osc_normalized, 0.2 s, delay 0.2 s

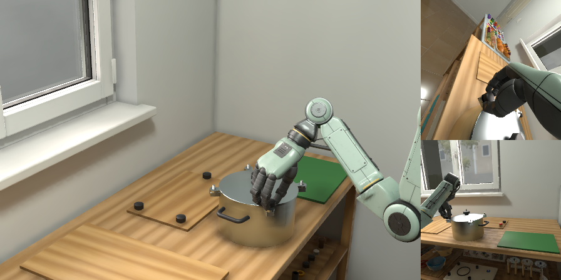R 447 137 939, 19 4 -98, 7 100 5, 25, tips 19 34 149, 30 78 150, 8 78 149, -13 48 80. Base. Camera -448 1210 1662, 67 -64 -37, -68 -73 2

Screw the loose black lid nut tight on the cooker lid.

[0.003, 0.003, 0.001, 0.024, 0.061, -0.443, 0.62, 0.004, 0.033, -0.003, 0.000, 0.006, 0.000, 0.000, -0.004, -0.004, 0.000, 0.000, -0.007, 0.000, 0.000, 0.000]
